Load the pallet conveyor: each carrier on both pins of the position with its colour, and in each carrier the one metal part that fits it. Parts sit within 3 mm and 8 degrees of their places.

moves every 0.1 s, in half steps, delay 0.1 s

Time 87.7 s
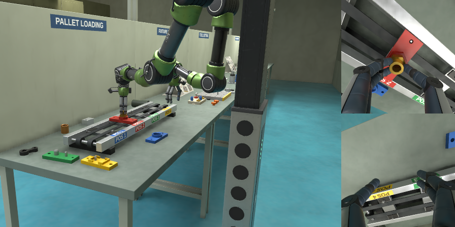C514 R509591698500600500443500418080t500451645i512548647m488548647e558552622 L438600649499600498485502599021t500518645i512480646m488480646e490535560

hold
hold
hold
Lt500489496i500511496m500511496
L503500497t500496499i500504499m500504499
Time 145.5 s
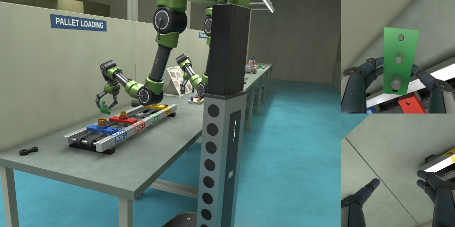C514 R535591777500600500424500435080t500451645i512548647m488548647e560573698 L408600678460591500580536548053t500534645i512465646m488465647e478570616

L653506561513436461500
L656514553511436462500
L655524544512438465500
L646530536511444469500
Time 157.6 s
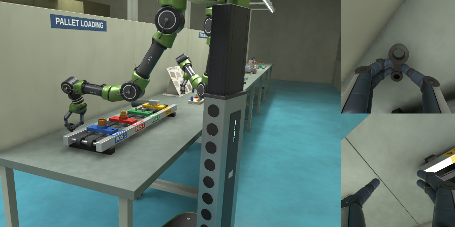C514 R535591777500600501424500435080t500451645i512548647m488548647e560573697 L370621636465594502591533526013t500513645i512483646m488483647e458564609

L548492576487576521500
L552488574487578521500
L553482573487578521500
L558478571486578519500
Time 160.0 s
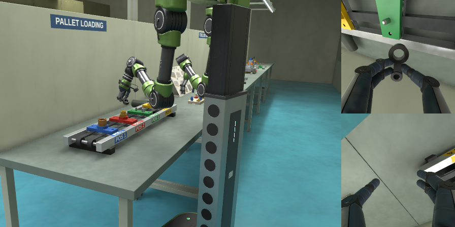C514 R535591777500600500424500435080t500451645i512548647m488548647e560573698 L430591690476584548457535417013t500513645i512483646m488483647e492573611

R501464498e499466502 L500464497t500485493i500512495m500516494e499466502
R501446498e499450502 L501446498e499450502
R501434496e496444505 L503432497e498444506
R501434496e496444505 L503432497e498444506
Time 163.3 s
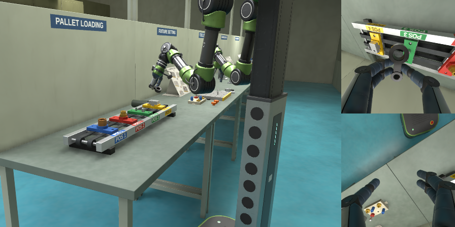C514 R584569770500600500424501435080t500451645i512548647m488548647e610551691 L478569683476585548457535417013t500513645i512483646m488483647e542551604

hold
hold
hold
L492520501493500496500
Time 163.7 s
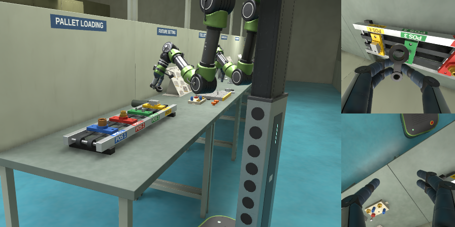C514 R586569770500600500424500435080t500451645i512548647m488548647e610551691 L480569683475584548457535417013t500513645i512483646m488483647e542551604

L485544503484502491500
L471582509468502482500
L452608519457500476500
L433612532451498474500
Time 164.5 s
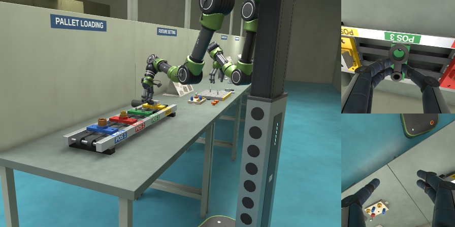C514 R585569770500600500424500435080t500451645i512548647m488548647e610551691 L465593690494599515462512408013t500513645i512483646m488483647e525541627

L448524524488502490500t500486494m500516493
L474514509494502495500
L490506502
L498500499
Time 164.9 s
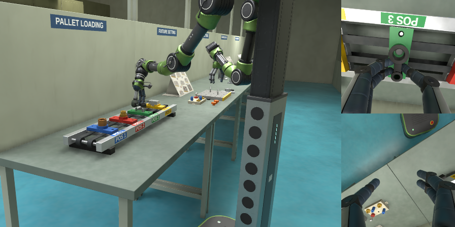C514 R586569770500600500424500435080t500451645i512548647m488548647e610551690 L454599695502600505462505408013t500513645i512483646m488483646e512529640

hold
hold
hold
L501502498496500502500
L504506498493502502500
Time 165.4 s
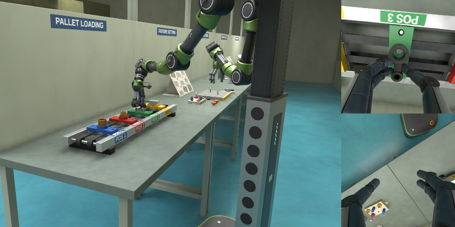C514 R586569770500600500424500435080t500451645i512548647m488548647e610551691 L454599695502600504462505408013t500513645i512483646m488483646e512528641

R503498497 L506508500492504501500
L504508498
L503510497497502500500
L501512496
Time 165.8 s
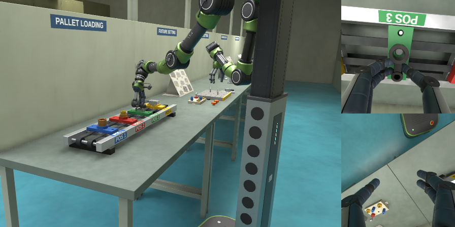C514 R586569770500600500424500435080t500451645i512548647m488548647e610551690 L454601696501600500461501408013t500513645i512483646m488483646e511526643

L500510497
L501510498
L501510498
L501512498
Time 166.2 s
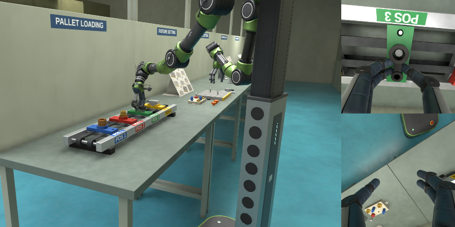C514 R586569770500600500424500435080t500451645i512548647m488548647e610551690 L454603695501600500461500408013t500513645i512483646m488483646e511525644

L501510498
L500510497
L500510497
L500512497
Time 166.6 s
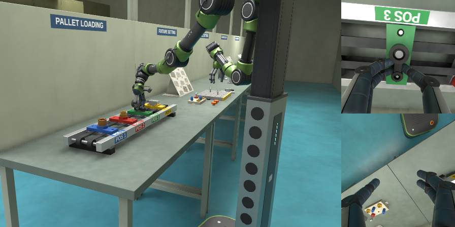C514 R586569770500600500424500435080t500451645i512548647m488548647e610551690 L455605695501600500461500408013t500513645i512484646m488484646e510524645

L503508497
hold
hold
Lt500490496i500507497m500510496
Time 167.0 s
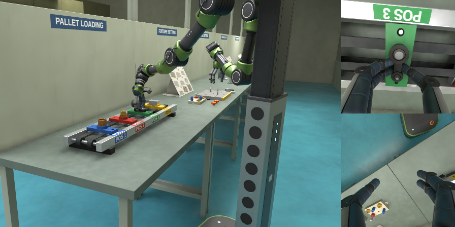C514 R586569770500600500424500435080t500451645i512548647m488548647e610551690 L454607695501600500461500408013t500513645i512484646m488484646e510523646

L501498498t500498499i500502499m500502499
L501494498t500501500i500499500m500499500
L500490497t500503500i500498500m500498500
L500480497t500503500i500497500m500497500
L501470496t500506500i500495500m500495500
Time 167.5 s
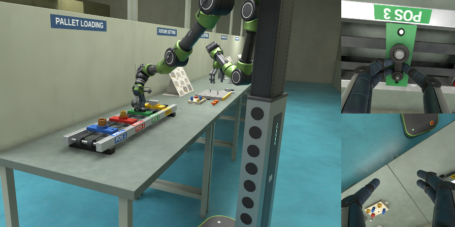C514 R586569770500600500424500435080t500451645i512548647m488548647e610552691 L454606696501600500461500408018t500516645i512482646m488481646e510523646

L507460495t500516500i500486500m500487500
L514454493503498503500t500516500i500486500m500487500
L533450489509498505500i500490501
L560452480518498510500
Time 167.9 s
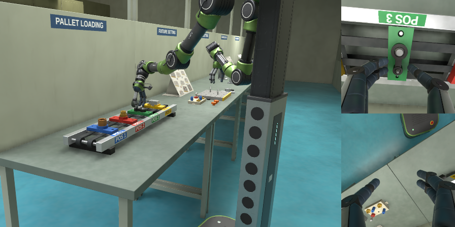C514 R586569770500600500424500435080t500451645i512548647m488548647e610551690 L455600695500600501461501408045t500531646i512469646m488470647e512526643

L590462467526498512500
L614472453535500514500
L629474440539500513500
L635472432542502513500
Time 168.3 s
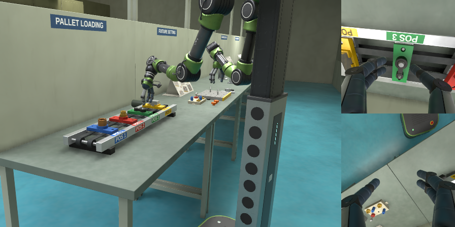C514 R586569770500600500424500435080t500451645i512548647m488548647e610551690 L470594691493598516461512409050t500534645i512467647m488467646e525541628

L616472439536502510500
L589476452529504506500
L550484472
L523492486
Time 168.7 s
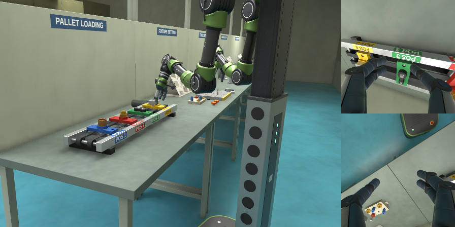C514 R586569770500600500424500435080t500451645i512548647m488548647e610551691 L488589682488593536459528413050t500534645i512467647m488467646e542551605

L507498495503500500500
L503500497
hold
hold
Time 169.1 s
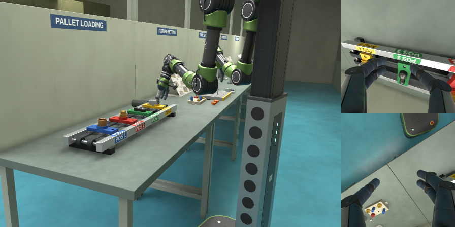C514 R586569770500600500424500435080t500451645i512548647m488548647e610551691 L489589681488592538459530414050t500534645i512467647m488467646e544552602

hold
hold
hold
hold
hold
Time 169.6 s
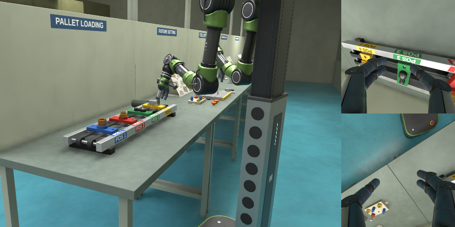C514 R586569770500600500424500435080t500451645i512548647m488548647e610551691 L490589681488592538459530414050t500534645i512467647m488467646e544552601

hold
hold
hold
hold
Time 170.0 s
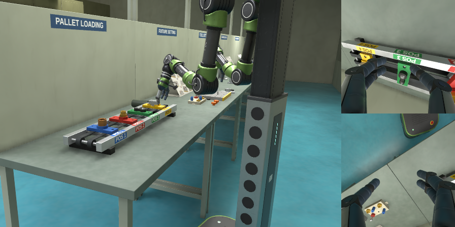C514 R586569770500600500424500435080t500451645i512548647m488548647e610551691 L489589681488592538459530414050t500534645i512467647m488467646e544552601

hold
hold
hold
hold
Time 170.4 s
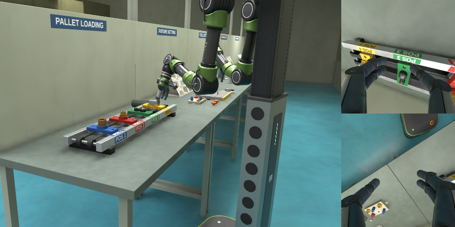C514 R586569770500600500424500435080t500451645i512548647m488548647e610551691 L489589681488592538459530414050t500534645i512467647m488467646e544552601

hold
hold
hold
hold
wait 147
done
